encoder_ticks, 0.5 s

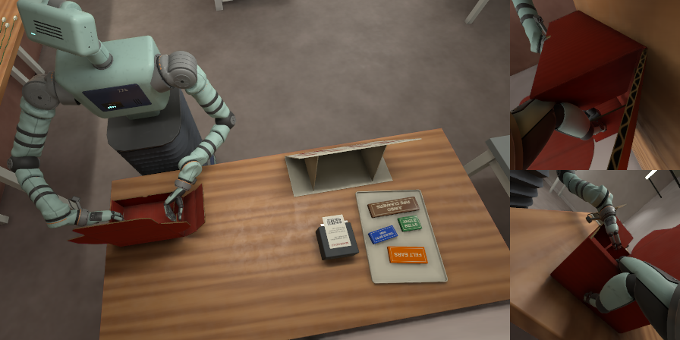R joints 36 46 -35 98 111 -71 -36, 453 -126 26, 2 22 -98, 8 97 22, 4, tips 13 32 103, 19 47 105, 3 49 104. L joints 9 24 -25 117 22 -35 -50, 497 117 59, 91 11 -40, -18 98 -12, 0, tips 13 -33 104, 17 -42 105, 4 -44 105. Torso joints 226. Base. Camera 821 407 1053, -43 3 -90, 16 99 -4
2456,2571,1652,3159,3316,1240,1642,4,13,32,103,19,47,105,3,49,104,2149,2325,1763,3382,2293,1651,1475,0,13,-33,104,17,-42,105,4,-44,105,226,0,0,2048

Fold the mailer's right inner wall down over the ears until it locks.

2470,2558,1623,3135,3278,1234,1658,0,16,56,91,16,31,97,4,42,101,2148,2319,1763,3363,2274,1682,1462,0,21,-62,89,16,-26,97,4,-30,96,225,0,0,2048
